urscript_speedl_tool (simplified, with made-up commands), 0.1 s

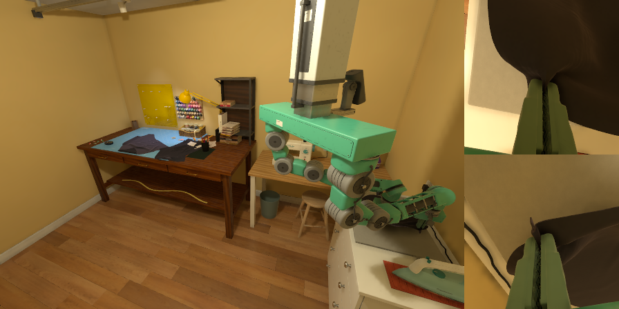R 969 844 818, 7 98 16, -93 0 37, 3. L 805 842 884, 7 99 15, 93 -1 -37, 3. Base. Camera 958, -1 42 91, 100 3 0

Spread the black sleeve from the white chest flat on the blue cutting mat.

right: speedl(in_tool([-0.172, -0.024, -0.172, 0.04, -0.37, 0.16]), a=5)
right: rq_move(243)
left: speedl(in_tool([0.194, 0.019, -0.155, -0.08, 0.44, 0.07]), a=5)
left: rq_move(245)
set_base([0.000, 0.000, 0.00])
